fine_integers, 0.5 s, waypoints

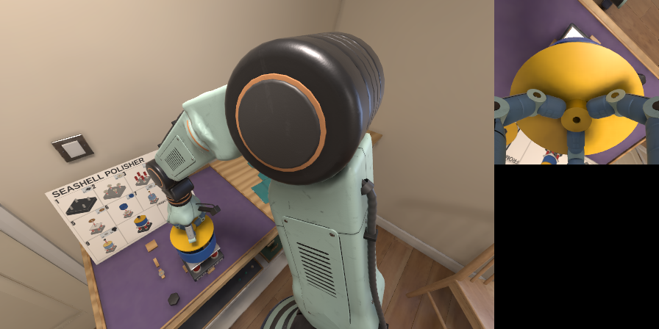R 383 80 1046, -1 0 -100, -18 98 0, 23, tips 0 -20 132, 17 9 132, -17 9 132. Base. Camera 34 154 1571, 58 -50 -64, -65 -76 0
38320,7970,104585,2877,-31153,6,2283,0,-2000,13162,1679,927,13158,-1687,888,13170,0,0,0

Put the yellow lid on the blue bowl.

38270,7905,103301,2877,-31157,6,815,0,-1420,12876,779,327,12558,-752,385,12616,-2,-5,0
